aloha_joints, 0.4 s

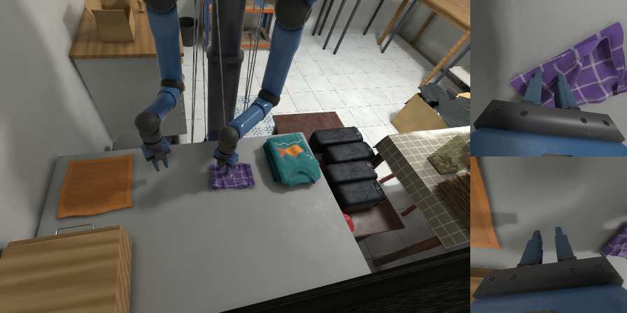R joints 2 -7 118 5 -105 -36, 407 -207 81, 11 8 -99, -59 81 0, 26. L joints -31 -6 106 0 -100 2, 349 52 16, 0 0 -100, 49 87 0, 26. Torso joints 703. Base. Camera 921 42 900, -59 5 -81, -6 99 10
[-0.544, -0.111, 1.852, 0.004, -1.744, 0.030, 0.28, 0.032, -0.120, 2.061, 0.089, -1.830, -0.634, 0.28, 0.703, 0.000, 0.000, 0.000]

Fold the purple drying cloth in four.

[-0.547, -0.112, 1.847, 0.003, -1.737, 0.030, 0.22, 0.032, -0.119, 2.060, 0.089, -1.831, -0.634, 0.29, 0.702, 0.000, 0.000, 0.000]
